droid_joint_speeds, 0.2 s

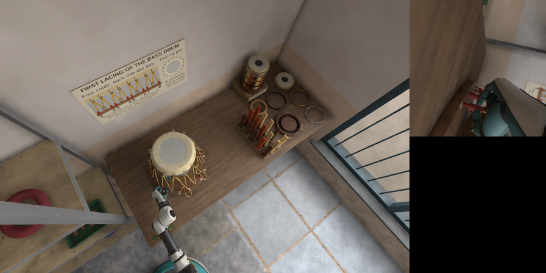R joints 25 10 72 -11 -26 -49, 656 -390 53, 53 -70 -48, 81 59 2, 2, tips 18 34 107, 18 57 109, 7 45 63, -10 43 56, -22 42 51. Torso joints 282. Base. Camera 346 -429 1405, 28 -26 -92, -61 -79 3

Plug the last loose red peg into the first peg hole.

[0.00, 0.00, -0.05, -0.02, 0.05, 0.02, 1.00, 0.000, 0.000, 0.000, 0.000, 0.000, 0.000, 0.000, 0.000, 0.000, 0.000, 0.000, 0.000, 0.000, 0.000, 0.000, 0.000, 0.000, 0.000, 0.00]
